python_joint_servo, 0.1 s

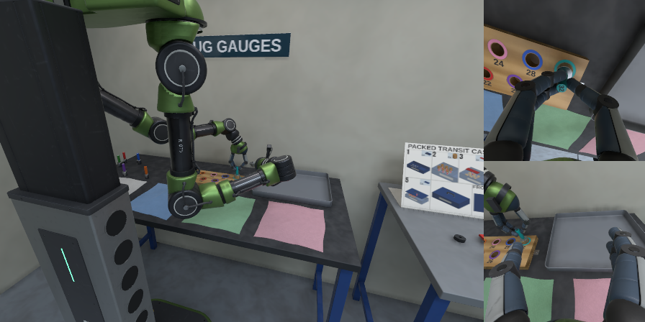R joints 57 -9 116 78 -107 27, 457 -400 180, 93 7 -37, 8 -100 0, 126, tips 0 -75 146, 12 74 147, -12 74 147. L joints -36 45 46 26 -65 132, 605 -211 78, -1 7 -100, 20 -98 -7, 2, tips 0 11 145, 12 -6 146, -12 -11 146. Torso joints 696. Base. Camera -465 -545 577, 89 26 -38, 28 -96 1
right.servo_j([0.993, -0.161, 2.022, 1.354, -1.868, 0.468])
right.gripper.move(0.126)
right.move_thumb(0.000, -0.075, 0.146)
right.move_index(0.012, 0.074, 0.147)
right.move_middle(-0.012, 0.074, 0.147)
left.servo_j([-0.633, 0.785, 0.803, 0.454, -1.132, 2.304])
left.gripper.move(0.002)
left.move_thumb(0.000, 0.011, 0.145)
left.move_index(0.012, -0.006, 0.146)
left.move_middle(-0.012, -0.011, 0.146)
torso.move(0.696)
base.move(0.000, 0.000, 0.000)

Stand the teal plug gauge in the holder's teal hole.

left.servo_j([-0.633, 0.789, 0.772, 0.460, -1.107, 2.289])
left.gripper.move(0.000)
left.move_thumb(0.000, 0.003, 0.141)
left.move_index(0.012, -0.003, 0.145)
left.move_middle(-0.012, 0.001, 0.141)
